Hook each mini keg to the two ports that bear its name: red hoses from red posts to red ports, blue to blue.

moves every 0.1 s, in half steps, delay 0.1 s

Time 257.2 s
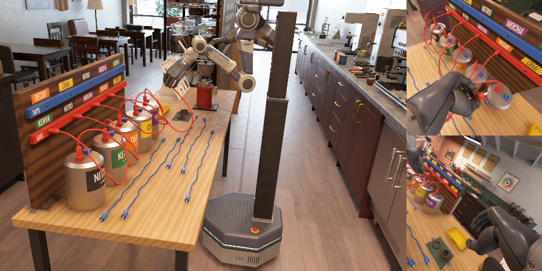C522 R518583803459588476416453472027t516526624i521567625m504568626r487568622l473570610e625569788 L461597669465575556553467578010t515463623i521438625m504438625r487438620l472442610e556596675

hold
B501498500
L502498500 B508491500
B519480500
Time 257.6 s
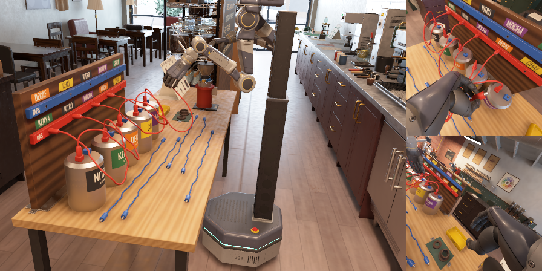C522 R518583803459588476416453472027t516526624i521567625m504568626r487568622l473570610e624569789 L461597669465575556554466577010t515463623i521438625m504438625r487438620l472442610e556596676

B528471500
B532466500
B530468500
B523476500
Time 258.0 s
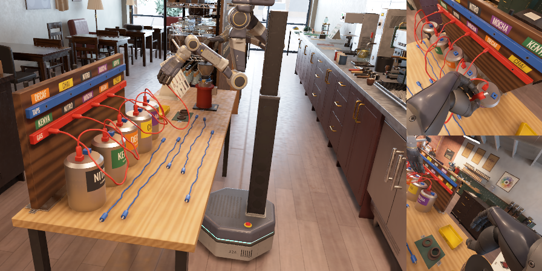C522 R508583818459588476416453472027t516526624i521567625m504568626r487568622l473570610e615569802 L450597685465575556554467577010t515463623i521438625m504438625r487438620l472442610e546596689

B511488500
hold
hold
hold
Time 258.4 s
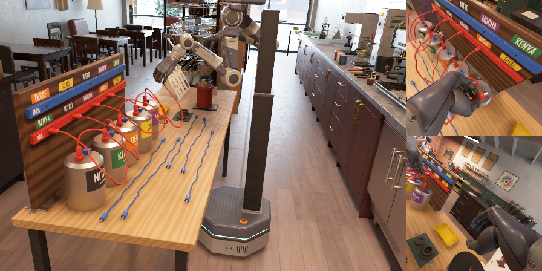C522 R504583824459588476416453472027t515526624i521567625m504568626r487568622l473570610e611568808 L447597690465575556554467578010t515463623i521438625m504438625r487438620l472442610e542596697

hold
hold
hold
hold
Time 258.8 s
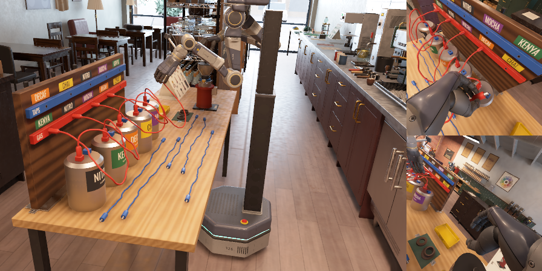C522 R504583823459588476416453472027t515526624i521567625m504568626r487568622l473570610e611569809 L447597690465575556554467578010t515463623i521438625m504438625r487438620l472442610e542596696

hold
hold
hold
hold
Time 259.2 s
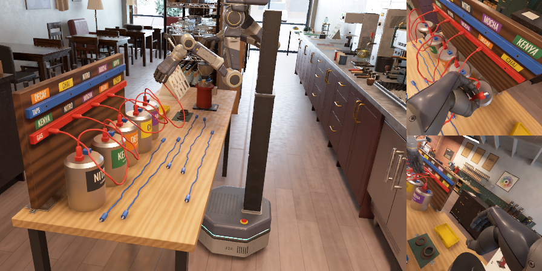C522 R504583823459588476416453472027t515526624i521567625m504568626r487568622l473570610e611569809 L447597690465575556554467578010t515463623i521438625m504438625r487438620l472442610e542596696

L455490510502488496500
L413480518503474494500
L399476517501470492500
L405484515499470490500
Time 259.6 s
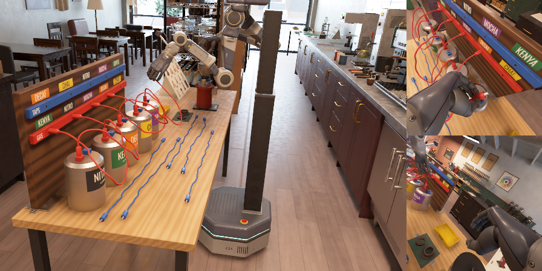C522 R504583823459588476416453472027t515526624i521567625m504568626r487568622l473570610e611569809 L435594692461575553542464583010t515463623i521438625m504438625r487438620l472442610e530596696

L421514511501472486500
L438550506502476480500
L458576502500484478500
L472586501498492478500
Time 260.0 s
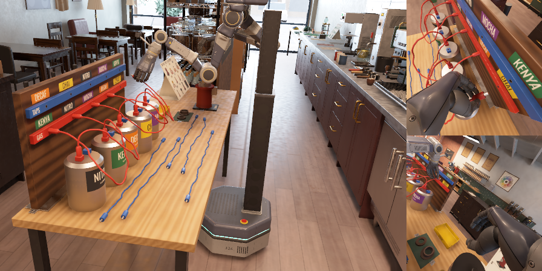C522 R504583823459588476416453472027t515526624i521567625m504568626r487568622l473570610e611569809 L419599694461580546522460589010t515463623i521438625m504438625r487438620l472442610e511591699

L482570500498498482500
L488546499499502488500
L496522498
hold
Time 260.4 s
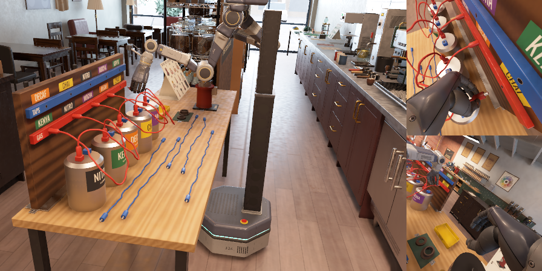C522 R504583823459588476416453472027t515526624i521567625m504568626r487568622l473570610e611569809 L414615694471585544514458590010t515463623i521438625m504438625r487438620l472442610e506589699

hold
hold
hold
L502500500
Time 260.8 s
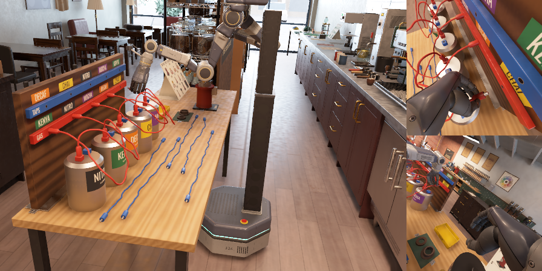C522 R504583823459588476416453472027t515526624i521567625m504568626r487568622l473570610e611569809 L414615694471585544514458590010t515463623i521438625m504438625r487438620l472442610e506589699

hold
hold
hold
L492496501499500490500
L482492504496500480500
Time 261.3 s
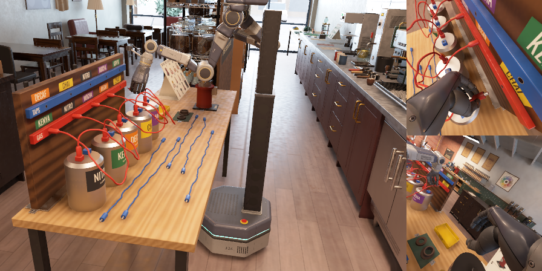C522 R504583823459588476416453472027t515526624i521567625m504568626r487568622l473570610e611569809 L414615694472585544514458590010t515463623i521438625m504438625r487438620l472442610e506589699

L476488504496498478500
L476490502496498478500
L478488502496500478500
L480488502496500478500
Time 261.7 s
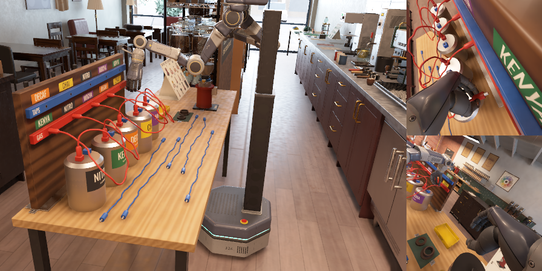C522 R504583823459588476416453472027t515526624i521567625m504568626r487568622l473570610e611569809 L409614695485590542507459591010t515463623i521438625m504438625r487438620l472442610e494582701

L484492501
L486496501500500496500
L488498501
L490498501
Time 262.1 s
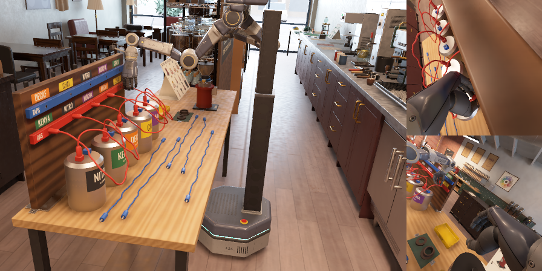C522 R504583823459588476416453472027t515526624i521567625m504568626r487568622l473570610e611569809 L405612696495591540502460592010t515463623i521438625m504438625r487438620l472442610e485575701

L492500501
L492498501
L492498501500496500500
L492498501500494500500
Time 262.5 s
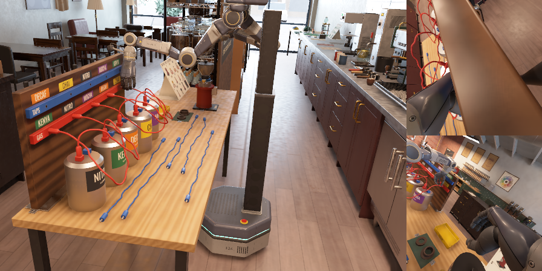C522 R504583823459588476416453472027t515526624i521567625m504568626r487568622l473570610e611569809 L403612696495592540502460592010t515463623i521438625m504438625r487438620l472442610e483573701

R500500500 L492498503t503480492i499515495r500501500
Lt503479491m501508497
Lt504477490i499516494m501509497
hold
